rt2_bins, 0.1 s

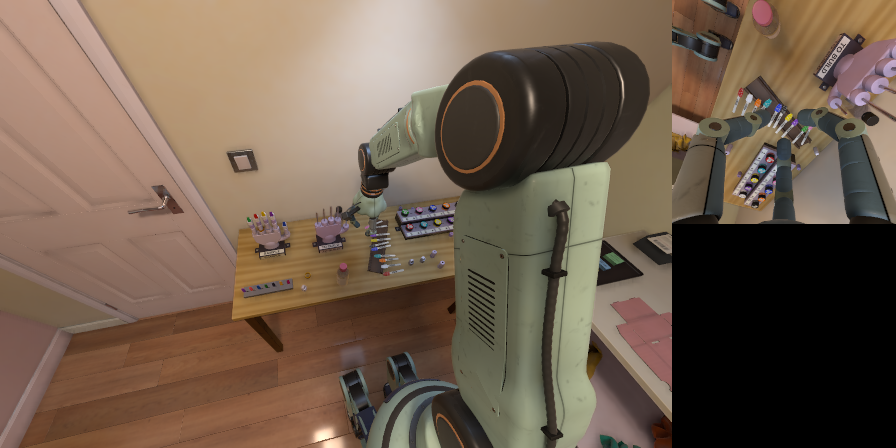R 453 -37 879, 1 0 -100, 99 -10 1, 35, tips 0 -25 146, 22 13 147, -22 13 147. Base. Camera 49 187 1440, 61 -19 -77, -30 -95 0

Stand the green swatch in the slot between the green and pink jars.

0 128 128 121 128 128 128 192 128 128 128 128 128 128 128 128 128 128 128 128
